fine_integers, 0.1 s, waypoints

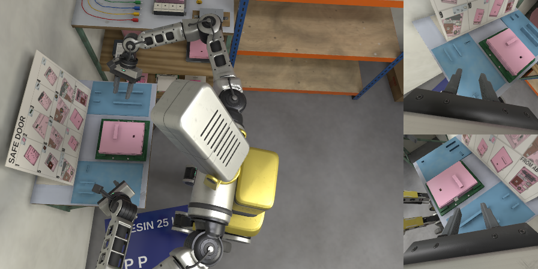R 475 -284 105, 17 62 -77, 97 -25 0, 45. L 406 90 100, 52 -38 -77, -59 -81 0, 40. Base. Camera 79 231 1204, 4 -35 -94, -98 -20 3
47460,-28351,10520,-20713,-15990,-7559,4492,40593,9042,10030,26351,-8520,9575,4035,0,0,0

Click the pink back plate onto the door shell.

done
